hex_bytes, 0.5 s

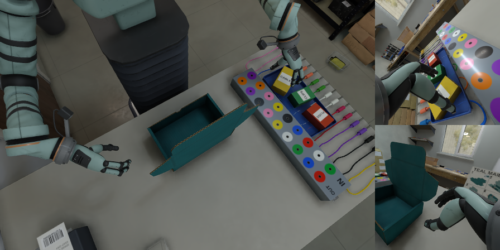R -179 536 109, 52 80 29, 67 -17 -72, 44, tips 13 11 104, 17 67 105, 3 67 105. L 335 617 411, 1 100 0, -69 1 73, 81, tips 13 7 104, 18 -86 105, 4 -86 105. Base. Camera 697, 0 94 34, 100 0 0

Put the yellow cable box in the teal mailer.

80080080080080080073380080080080080080080080080066B79294C7CF82953D000800800800800800800800800800800800800
